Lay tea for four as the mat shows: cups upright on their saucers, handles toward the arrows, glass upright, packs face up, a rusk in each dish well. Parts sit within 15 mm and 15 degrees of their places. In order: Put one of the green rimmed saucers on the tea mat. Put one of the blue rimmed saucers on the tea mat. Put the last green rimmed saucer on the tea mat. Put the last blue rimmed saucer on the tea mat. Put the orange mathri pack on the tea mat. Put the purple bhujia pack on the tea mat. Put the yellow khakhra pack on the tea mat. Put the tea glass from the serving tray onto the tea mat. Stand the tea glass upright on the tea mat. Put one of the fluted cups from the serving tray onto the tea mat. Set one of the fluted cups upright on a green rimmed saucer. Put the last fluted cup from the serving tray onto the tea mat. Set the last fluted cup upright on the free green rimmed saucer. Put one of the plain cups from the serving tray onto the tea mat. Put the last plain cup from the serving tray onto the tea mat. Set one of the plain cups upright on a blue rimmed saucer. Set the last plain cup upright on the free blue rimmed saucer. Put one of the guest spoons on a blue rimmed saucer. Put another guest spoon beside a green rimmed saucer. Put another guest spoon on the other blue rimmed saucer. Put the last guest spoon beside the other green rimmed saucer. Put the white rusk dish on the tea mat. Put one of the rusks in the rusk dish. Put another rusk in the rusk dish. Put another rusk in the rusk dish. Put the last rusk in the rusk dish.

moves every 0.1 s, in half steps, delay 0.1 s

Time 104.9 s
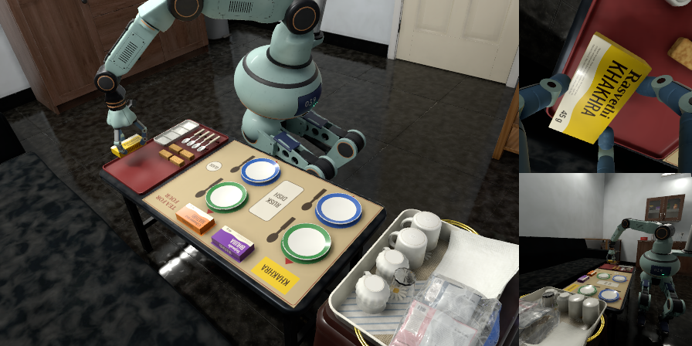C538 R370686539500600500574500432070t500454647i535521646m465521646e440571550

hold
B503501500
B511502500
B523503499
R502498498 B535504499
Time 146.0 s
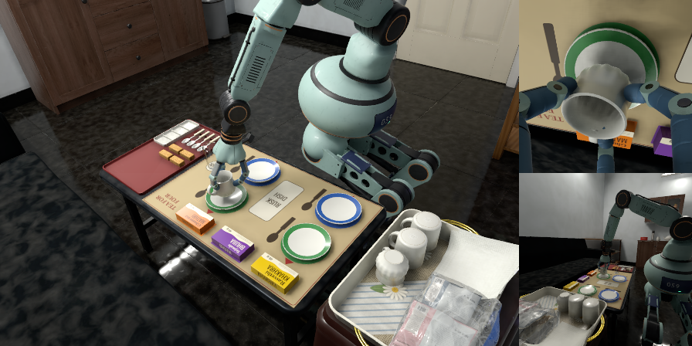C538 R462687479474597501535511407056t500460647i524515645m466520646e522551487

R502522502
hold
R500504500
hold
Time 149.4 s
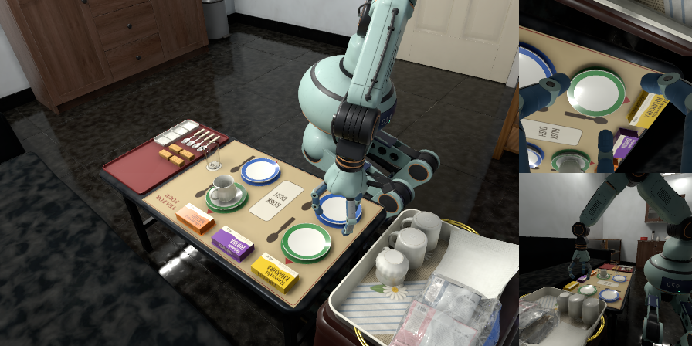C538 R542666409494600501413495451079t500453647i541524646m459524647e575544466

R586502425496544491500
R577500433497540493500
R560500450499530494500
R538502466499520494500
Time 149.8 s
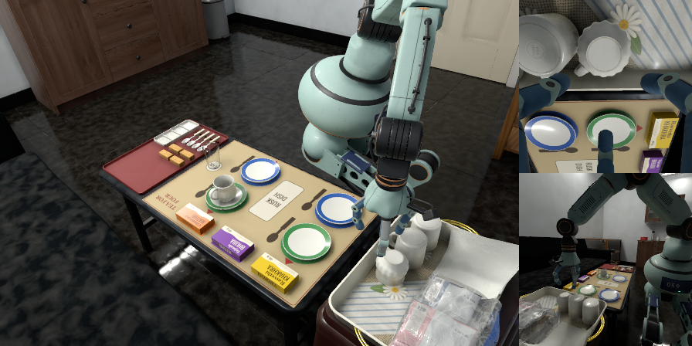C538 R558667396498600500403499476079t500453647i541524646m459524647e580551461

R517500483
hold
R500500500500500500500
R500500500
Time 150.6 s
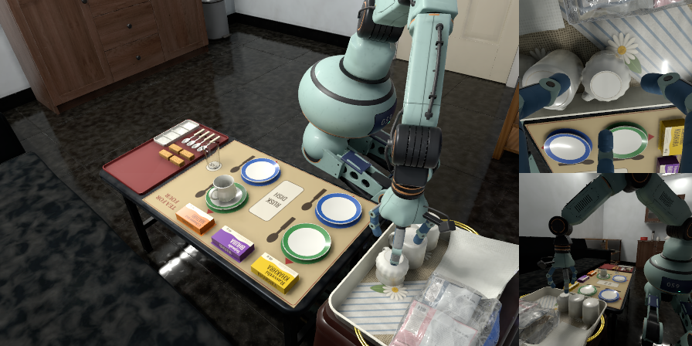C538 R561668393500600500401500488079t500453647i541524646m459524647e581553460

R500546500498534500500
R500560500498530500500
R500556500500518500500
R500544500
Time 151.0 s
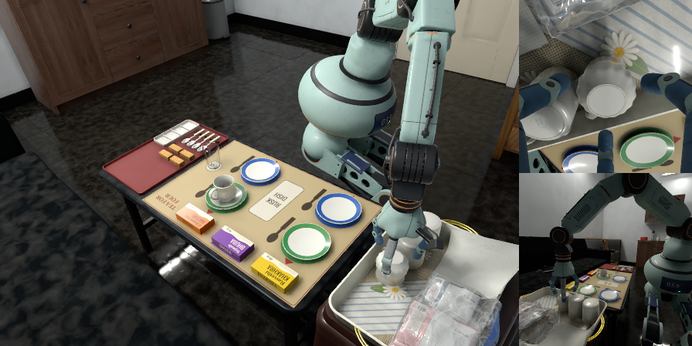C538 R561679393500600500400500508079t500453647i541524646m459524647e580560457

R500524500
hold
hold
Rt500506500i495497501m505497500
Rt500512500i490494501m510494500
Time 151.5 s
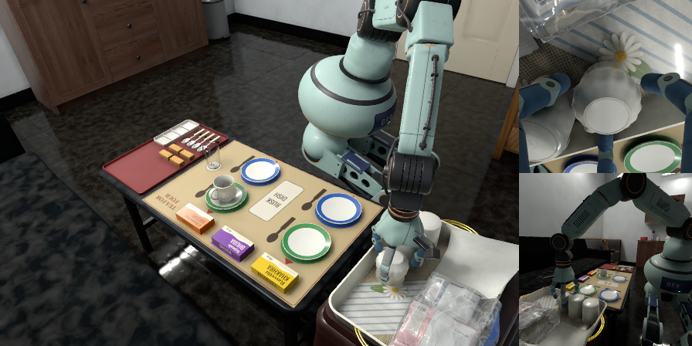C538 R561682393500600500400500509077t500454647i540523646m460523647e580562456

Rt500512500i490494500m510494500
Rt500512500i489494500m511494500
Rt500503499i495497499m505497499
Rt500509497i486492496m513492496
Rt500515495i478487492m521487492
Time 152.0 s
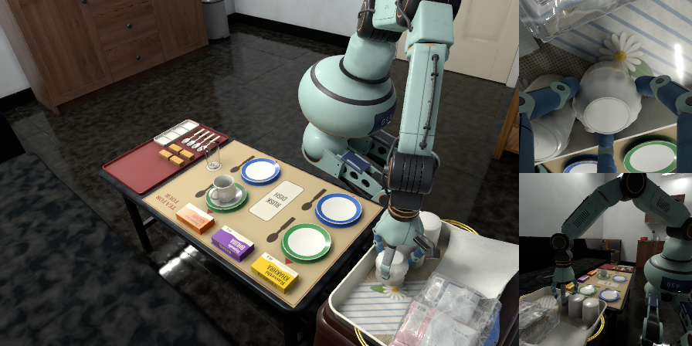C538 R561682393500600500400500508061t500462647i534520647m466519647e580561456

Rt500518494i477487491m522488491
Rm522489492
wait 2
R500476500t500516495
R500448500
R497418505502496502500
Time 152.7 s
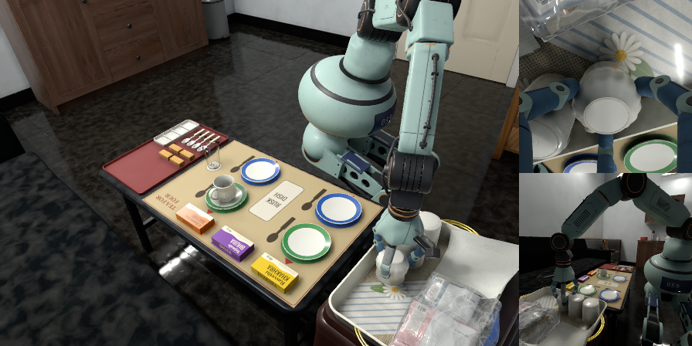C538 R562678393500600500400500508061t500463646i534520647m466520647e581558457

R492404514505490503500
R481422538512470510500
R469452561521450516500
R465484572528440519500
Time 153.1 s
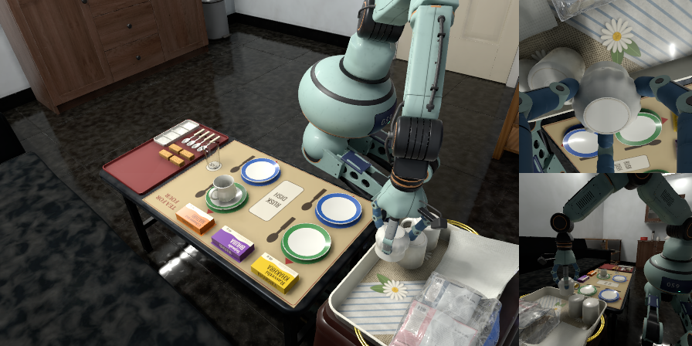C538 R557660401492599507401493486061t500462646i534520647m466520647e582546464

R461506576532438518500
R461514576535438514500
R463516576537440511500
R463518574541442511500
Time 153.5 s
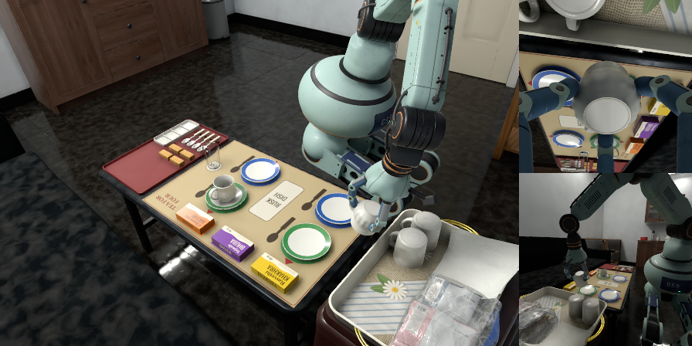C538 R548662418474594524420493441061t500462646i534520647m466520647e584544465

R461520574542442508500
R461524576545444504500
R463526576549446503500
R463528574551448501500
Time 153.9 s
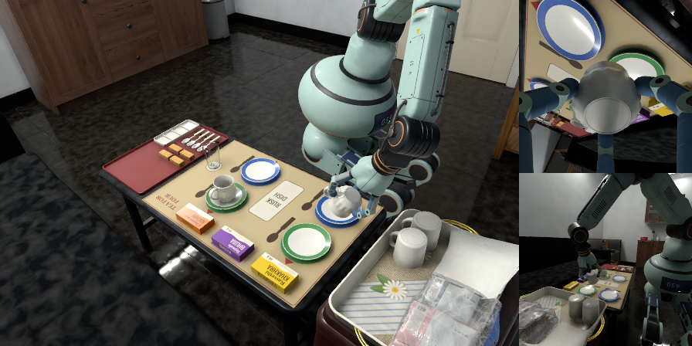C538 R540665433460584537447512416061t500463646i534520647m466520647e585547463

R463528574553450498500
R463530574554454496500
R463532574556456496500
R463534572558458493500
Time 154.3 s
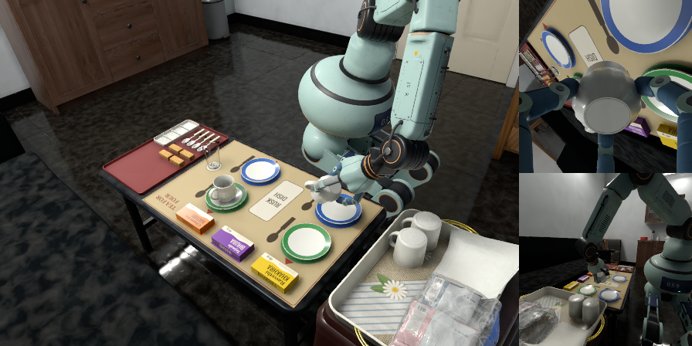C538 R530672452444565551484552416061t500463646i535520647m466520647e584555459

R465534572559462491500
R465536574561466489500
R463536572563470488500
R462536570563474488500
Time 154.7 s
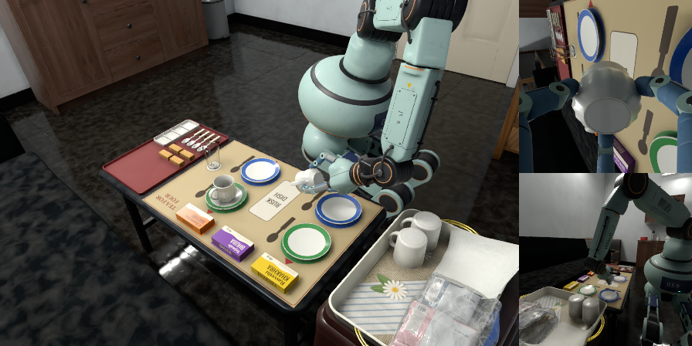C538 R523678466435547559507581442061t500463646i535520647m466520647e582569453

R464538570563476486500
R472544558553482488500
R481552542537490493500
R490546520520496496500
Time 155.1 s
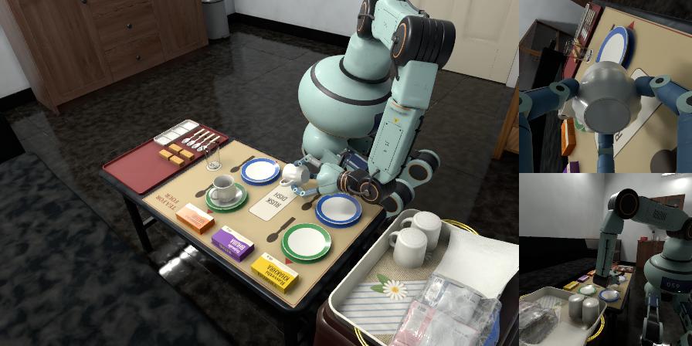C538 R516687480428527565521596484061t500463646i535520647m466520647e578587450

R497534507
R500516500
hold
hold
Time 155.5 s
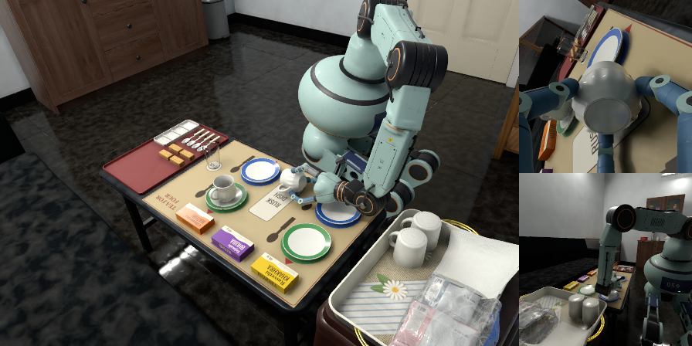C538 R515692482428524565522597489061t500462646i535519647m466520647e577592450

R500502500t500512497i482491495m516491495
Rt500504499i494497499m506497499
Rt500499500i501501500m499501500
Rt500497500i503502500m497502500
Rt500496500i504503500m496503500
Rt500489500i509506500m491506500
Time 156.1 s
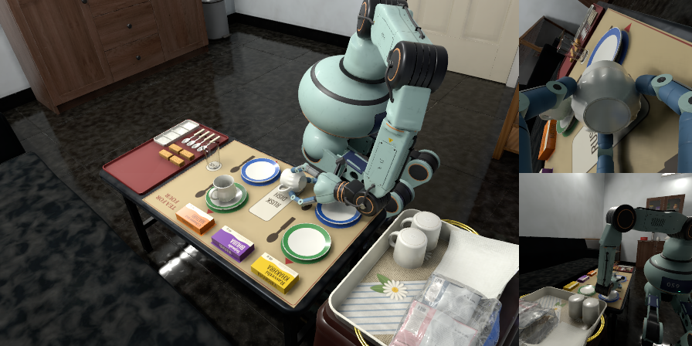C538 R515693482428524565522597489071t500458646i539522647m462522647e577593450

Rt500491500
Ri505503499
Ri500500499m498500499
Rm500499500
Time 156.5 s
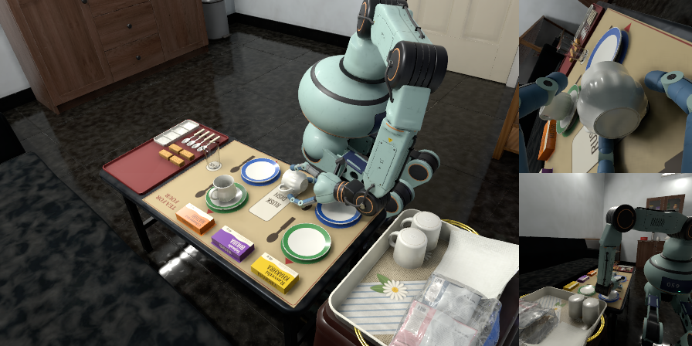C538 R515693482428524565522597489085t500450646i544525646m456526646e577592450

hold
hold
hold
R515486485498500498500
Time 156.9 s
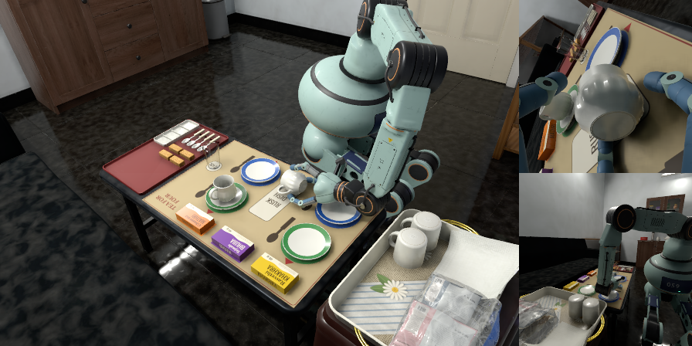C538 R515692481428524565522597489085t500450646i544525646m456525647e577592450

R529468472493502495500
R521446472475510484500
R506430478454520472500
R493422485444526464500
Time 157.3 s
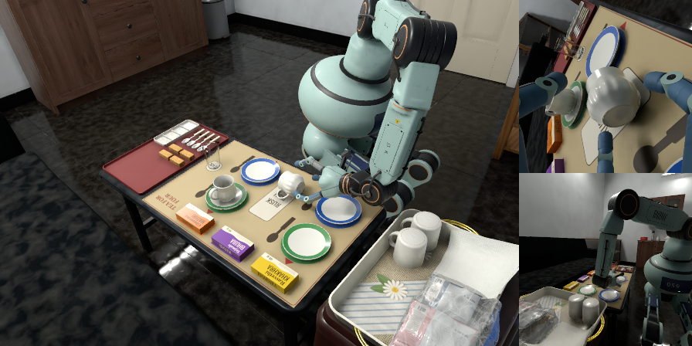C538 R519682476437544564532590469084t500450646i544525646m456525647e578571453

R488426490444528460500
R482438501447528459500
R476450511449530459500
R469462520451530456500
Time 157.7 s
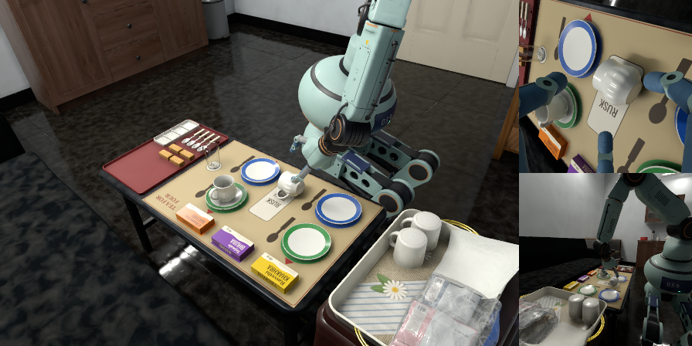C538 R517670476470583547543556429084t500450646i544525646m456525647e566539470

R464474527453530456500
R462484534455530458500
R460492538458528459500
R459500540457528457500
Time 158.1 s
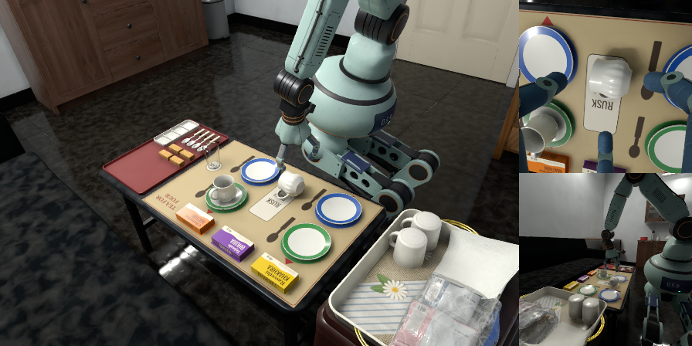C538 R509666483512598513534509406084t500450646i544525646m456525647e548530486

R459508540455530454500
R462518536452530452500
R467528533452530450500
R473544528454528450500
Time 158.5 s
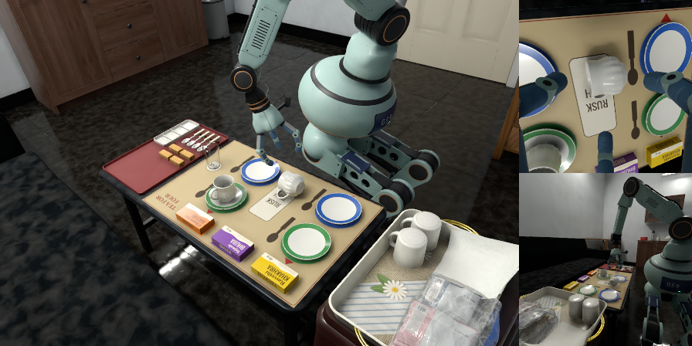C538 R502671489546585473506467406084t500450646i544525646m456525647e520539502

R480556524458528449500
R486566521460528449500
R489566516462524452500
R494556511468520461500
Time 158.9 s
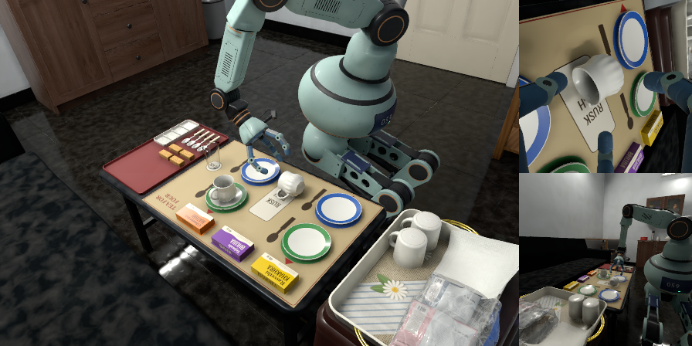C538 R499682492562555444476446419084t500450646i544525646m456525647e496568518

R498540509478514472500
R499522504489508486500
R500508502497502496500
hold
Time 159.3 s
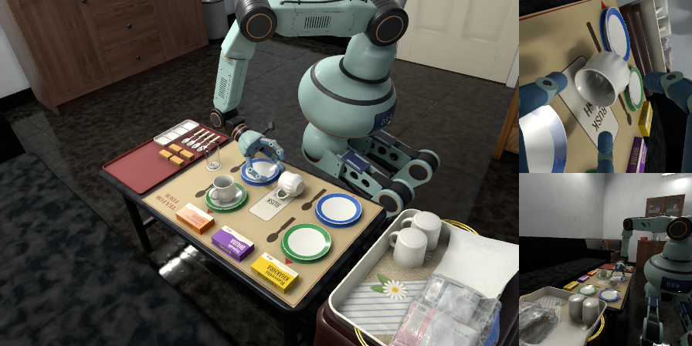C538 R499687493565540435463442427084t500450646i544525646m456525647e492581523

hold
R521510480
R540520462
R541522460
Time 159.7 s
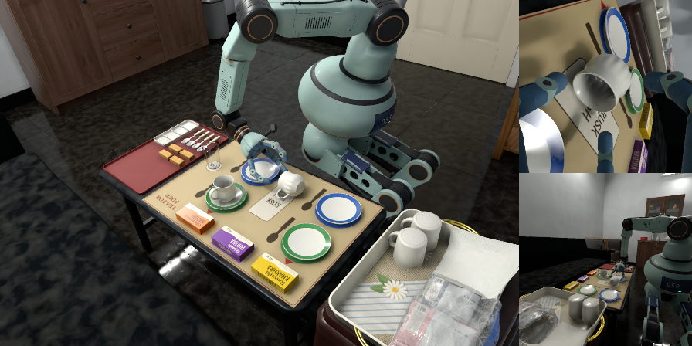C538 R503689489565541435463442427084t500450646i544525646m456525647e493582519

R533520467
R519512480
R507504495
hold
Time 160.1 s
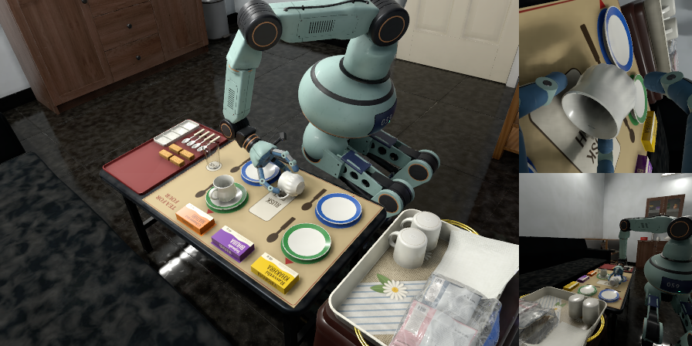C538 R508692484565541436463442427084t500450646i544525646m456525647e494584514

R500500500
Rt500506501i495497501m505497500
Rt500512501i489494501m510494500
Rt500512500m510494500
Rt500505500i489494500m511494500
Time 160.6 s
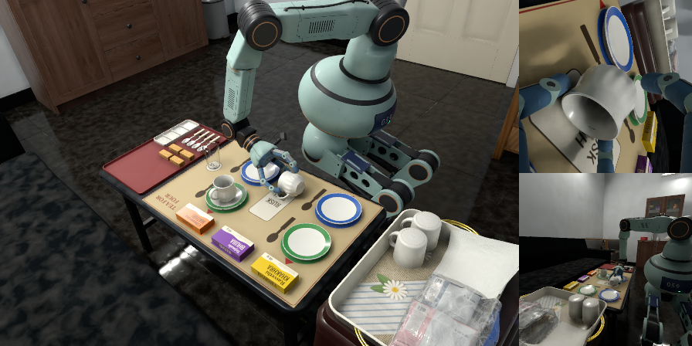C538 R508692484565541435463442427070t500458647i537521647m462522647e494584514

Rt500497500i489494500m499500500
Rt500503499i495497499m501498499
Rt500511498i494497498m507494498
Rt500518496i489493495m517489495
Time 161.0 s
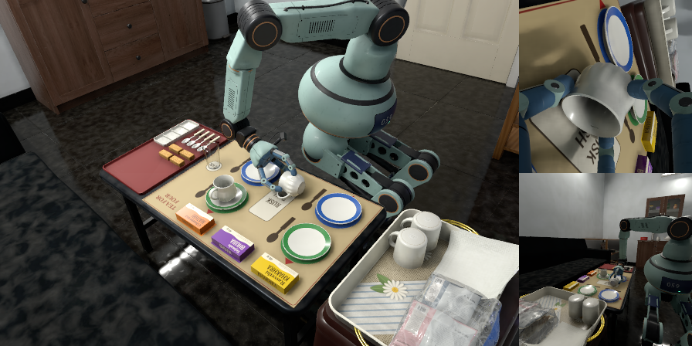C538 R508692484565541435463442427062t500458647i528517647m464522647e494584514

Rt500521494i483489492m522486492
Rt500519495m521484493
Rm520483493
Rm519482493
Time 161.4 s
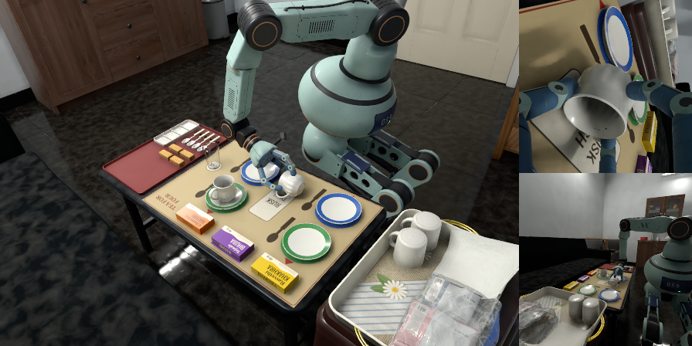C538 R508692484565541435463442427057t500461646i527515645m467523646e494584514

Ri485491494
R500496500
R501478496502498502500
R502458489507494505500t500518495m518481493
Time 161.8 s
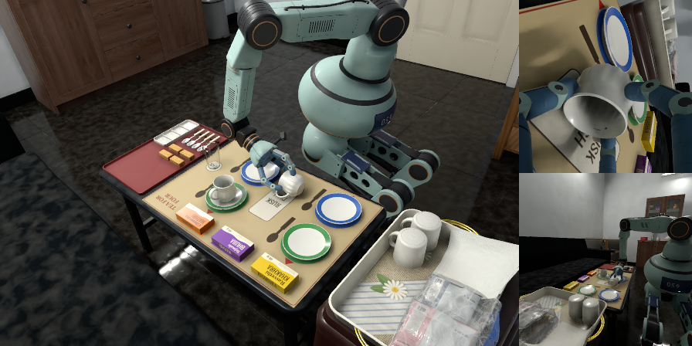C538 R508690484565541436464443426056t500461647i525515645m467522646e494581513

R505456464520482519500i488493495
R509464437533472533500
R514472422540470541500
R515480420539472546500m518481493
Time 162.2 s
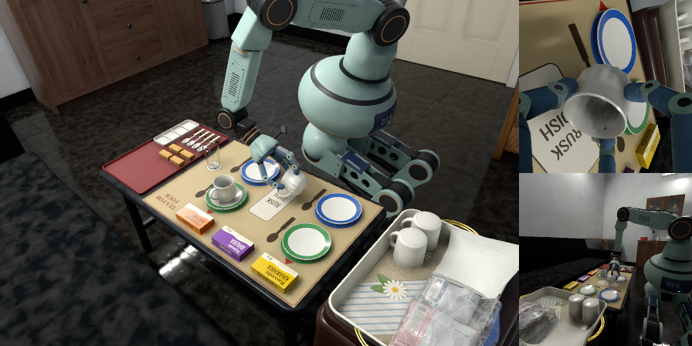C538 R510682471560571464494459409056t500461647i525515645m467522646e508562496

R517482419538474550500
R519482417535476555500
R520482413529480558500
R521482406524482561500m517480493
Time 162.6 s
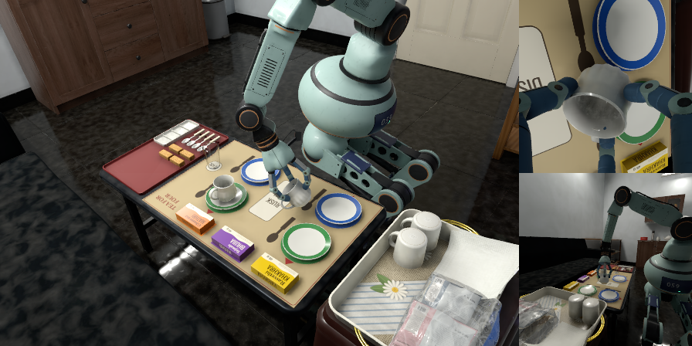C538 R513680453528596494522487403056t500461647i524515645m466522646e535547478

R522484402518484562500
R524486400513484559500
R525496404508488551500
R519510419502492540500i490493496m518480492
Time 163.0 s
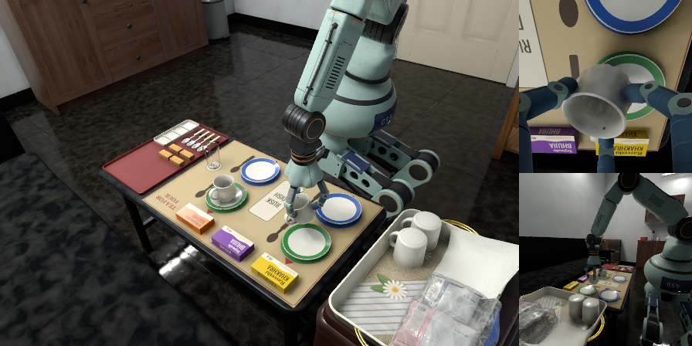C538 R517678435490599503533506406056t500461647i524515645m466521646e559544468

R513526449499494525500
R504534479500498510500
R499524496
hold
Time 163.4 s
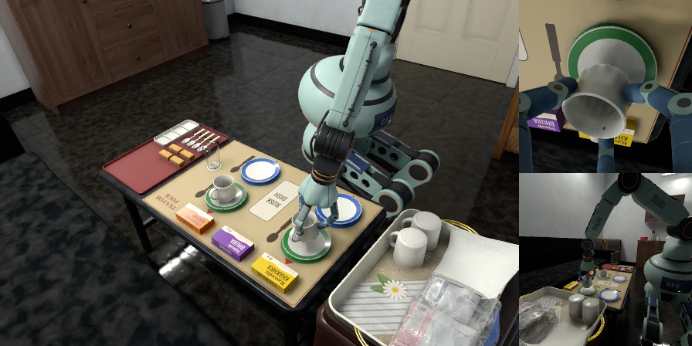C538 R518684427479598503535510407056t500461647i524515645m466521646e564550463

R499502504498500500500i491493497
hold
hold
R506512501506500509500
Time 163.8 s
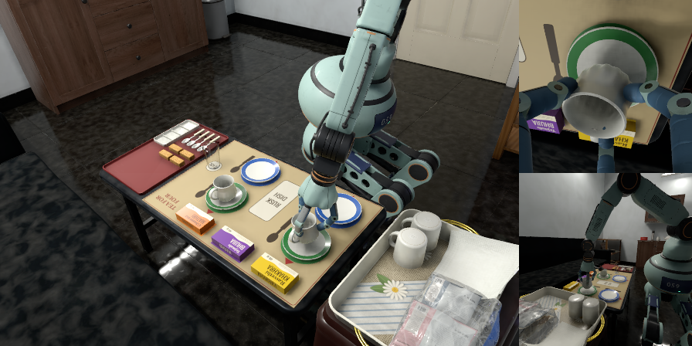C538 R518684428478597502534510407056t500461647i524515645m466521646e564550463

R511526502509500517500
R508528500507500513500i492494497m517479492
R504522499501500506500
R500512500
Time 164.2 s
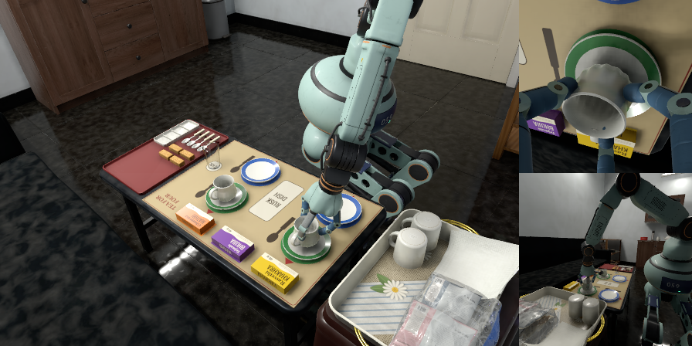C538 R519690428470595506534517407056t500460647i524515645m465520646e567555460

hold
Ri494494497m518480492
hold
Rt500515496i495496498m514485495
Rt500505499i498499500m505495499
Rt500499500i501501500m499500500
Rt500497500i503502500m497501500
Rt500496500i504503500m496502500
Rt500490500i517509501m490505500
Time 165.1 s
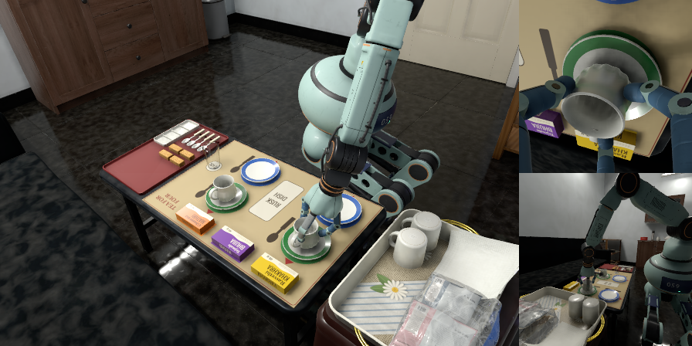C538 R519690428470595506534516407063t500456647i526516645m463522647e567555460

Rm492504500
Rt500497500i512506501m497502500
R500496500t500503500i503502500m503499500
R500474500t500504500
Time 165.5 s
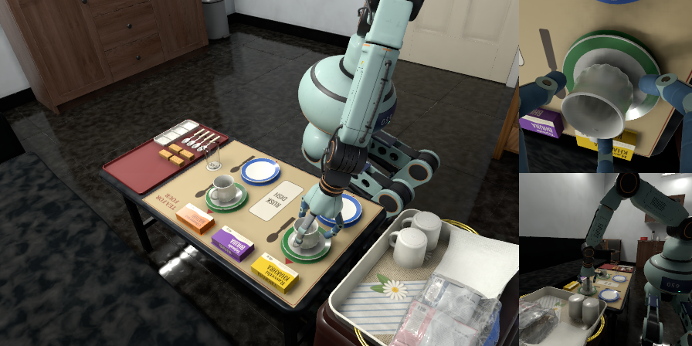C538 R519690428470595506534516407083t500449647i541524646m456525647e567555460

R506450499500504500500
R536434495495516497500m501499500
R571432491490530492500
R599440485488540488500
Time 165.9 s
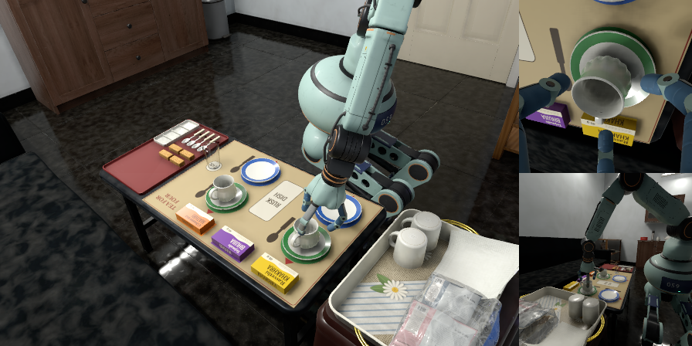C538 R527676427473596506523512403079t500453647i540524646m459524647e572545465

R615450482485548486500
R623460483487552484500
R625468483489552484500
R627478480489552484500
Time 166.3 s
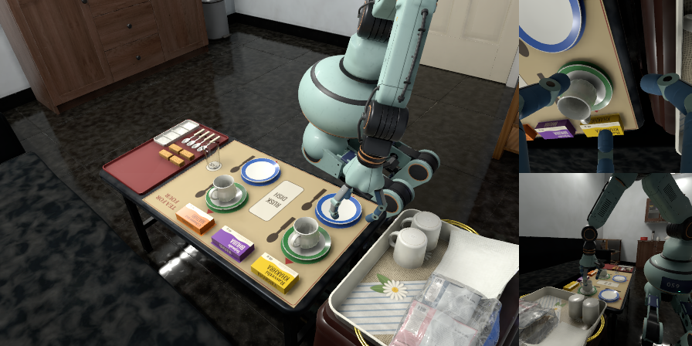C538 R550668424483598504491502400078t500453647i540524646m459524647e585536471

R628484480491552483500
R621490483493548483500
R611496483495544483500
R587500486495536487500
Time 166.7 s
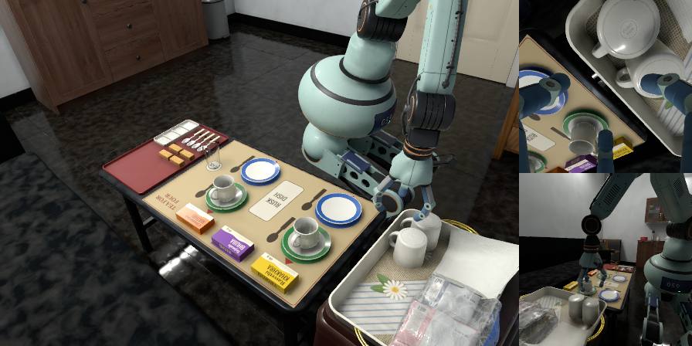C538 R580664419496600501451499413078t500453647i540524646m459524647e594534473

R559500491498524490500
R532500496499512494500
hold
hold
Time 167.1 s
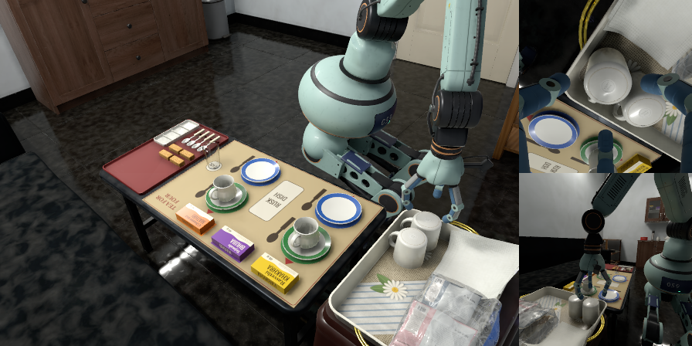C538 R588664418500600500442500419078t500453647i540524646m459524647e597535474

hold
R498530498500504500500
R497558496500508500500
R497562496
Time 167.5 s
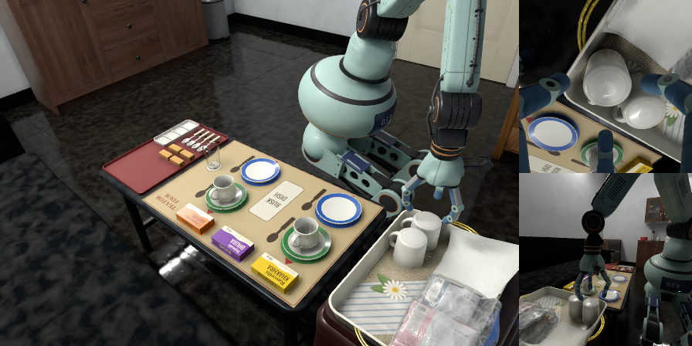C538 R588669418500600500440500420078t500453647i540524646m459524647e597539470

R500550498
R500530500
hold
hold
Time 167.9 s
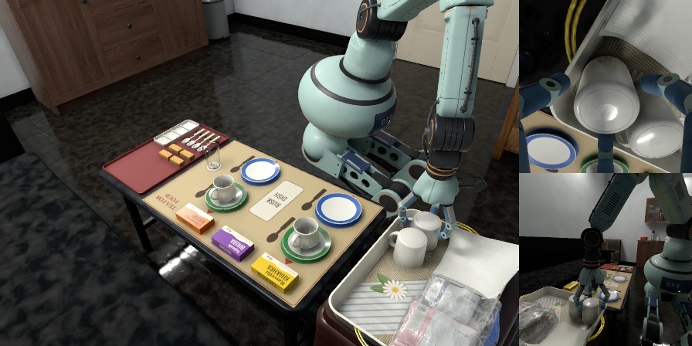C538 R588678417500600500439500421078t500453647i540524646m459524647e597543467

hold
Rt500506500i495497500m505497500
Rt500512500i490494500m510494500
Rt500512500i490494500m510494500
Rt500513500i490494500m511494500
